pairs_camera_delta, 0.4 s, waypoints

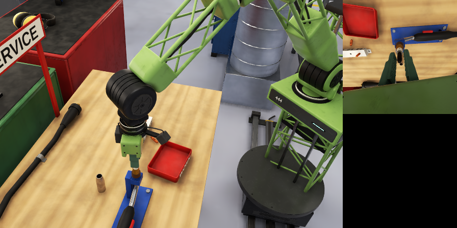R -99 135 849, -4 74 67, -4 67 -75, 19. Camera 841, 4 -75 -66

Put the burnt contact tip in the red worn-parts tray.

position x=+0 y=+0 z=+0 rotation rx=-1.5 ry=+28.2 rz=+25.1
